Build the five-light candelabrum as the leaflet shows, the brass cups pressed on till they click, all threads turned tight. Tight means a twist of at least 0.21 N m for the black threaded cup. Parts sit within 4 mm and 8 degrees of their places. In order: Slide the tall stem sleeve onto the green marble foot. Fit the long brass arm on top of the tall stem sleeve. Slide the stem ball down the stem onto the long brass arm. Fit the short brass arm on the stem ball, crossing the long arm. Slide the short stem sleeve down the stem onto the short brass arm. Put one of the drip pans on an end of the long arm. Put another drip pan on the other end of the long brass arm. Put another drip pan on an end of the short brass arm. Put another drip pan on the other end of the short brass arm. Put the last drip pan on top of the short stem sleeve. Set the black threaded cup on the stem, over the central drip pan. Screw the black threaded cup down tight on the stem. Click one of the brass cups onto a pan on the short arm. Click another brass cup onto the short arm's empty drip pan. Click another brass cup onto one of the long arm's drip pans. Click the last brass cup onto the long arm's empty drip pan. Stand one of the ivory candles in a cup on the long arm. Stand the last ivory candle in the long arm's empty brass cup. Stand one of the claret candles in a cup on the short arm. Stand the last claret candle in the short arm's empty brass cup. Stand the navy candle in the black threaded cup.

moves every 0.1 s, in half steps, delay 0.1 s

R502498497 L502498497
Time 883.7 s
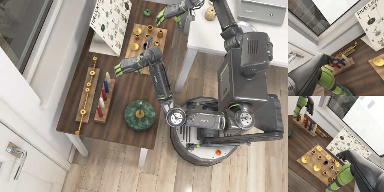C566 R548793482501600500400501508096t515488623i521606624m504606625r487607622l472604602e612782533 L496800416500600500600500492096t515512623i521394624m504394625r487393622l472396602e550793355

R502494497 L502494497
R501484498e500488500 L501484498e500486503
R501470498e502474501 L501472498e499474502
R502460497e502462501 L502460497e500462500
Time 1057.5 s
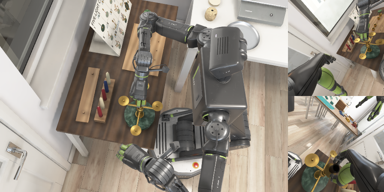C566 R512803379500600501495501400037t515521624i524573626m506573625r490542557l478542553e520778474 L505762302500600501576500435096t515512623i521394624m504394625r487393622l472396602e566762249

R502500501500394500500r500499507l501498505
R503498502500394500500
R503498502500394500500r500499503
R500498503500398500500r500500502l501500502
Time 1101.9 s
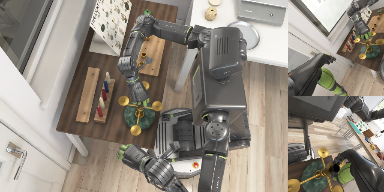C566 R511805380500600501544501410022t515529624i524566625m506567625r490541563l479540557e517775469 L505762302500600501576500435096t515512623i521394624m504394625r487393622l472396602e566762249

R503498500500598500500r500500497l500500498
R502498501498592499500t502524491r500500497l500500498e507508510
R500496503497560500500
Rt502525491r500501497l500501498
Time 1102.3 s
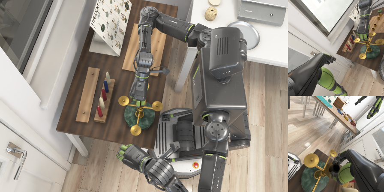C566 R512805379500600500469500405022t515529624i524565625m506566625r490540560l479540554e520774477 L505762301500600501576500435096t515512623i521394624m504394625r487393622l472396602e566762249

R499498502500504500500
hold
R500496503500502500500r499501498l500501498
R502498501500524500500
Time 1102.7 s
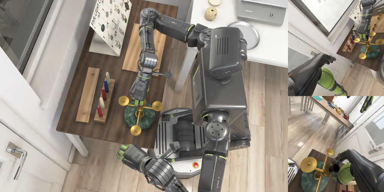C566 R512805379500600500464500407022t516529624i524565625m505566625r490541557l478541553e520774476 L505762301500600501576500435096t515512623i521394624m504394625r487393622l472396602e566762249

R502498501500550500500
R502496501499562502500
R502496501499560502500
R500496503500540500500
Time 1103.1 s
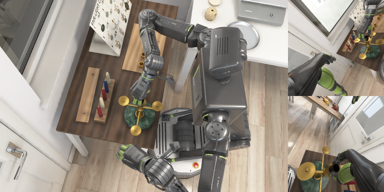C566 R512805379500600500433500425022t516529624i524565625m505566626r490542556l478542551e517773471 L505762301500600501576500435096t515512623i521394624m504394625r487393622l472396602e566762249

hold
hold
Rt501520493i498490497m500489495r500501500
R502494501500492500500t500508498i499496499m500496498
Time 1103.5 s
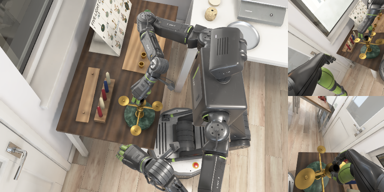C566 R512805379500600500425500434022t516529624i524565625m505566626r490542556l478542551e516773470 L505762301500600501576500435096t515512623i521394624m504394625r487393622l472396602e566762249

R503496502500458500500t500499500i500501500m500501500r500499500
R502496504500420500500t500497500i500503500m500503500r500499500
R504496505500404500500t500496500i500505500m500505500e520490537
R503496502500404500500t499492500i500507500m500507500r500499502l501498502
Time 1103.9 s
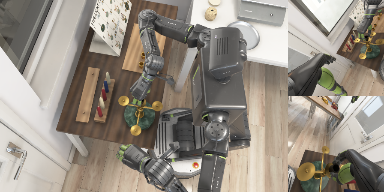C566 R512805379500600501457501410027t516526624i524568626m505569626r490542556l478541551e520772476 L505762301500600501576500435096t515512623i521394624m504394625r487393622l472396602e566762249

R502498501498404499500t499494500i500506500m501506500r500499506l501498505
R502498501498404499500t499497500i500502500m501502500r500499505l501498505
R500498503500402500500
R503498502500398500500r500500502l500500502
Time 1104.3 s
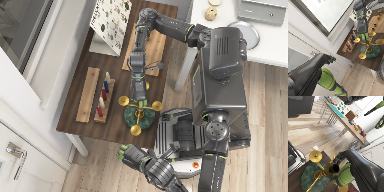C566 R512804379500600500527500404039t515520624i524574626m506574626r490540561l479539556e517774471 L505762301500600501576500435096t515512623i521394624m504394625r487393622l472396602e566763249

R503498502500394500500r500500502l500500502
R502500501502394501500r500500502e467486416
R502498501502418501500r500500502l500500502
R502496501500460500500r500500502
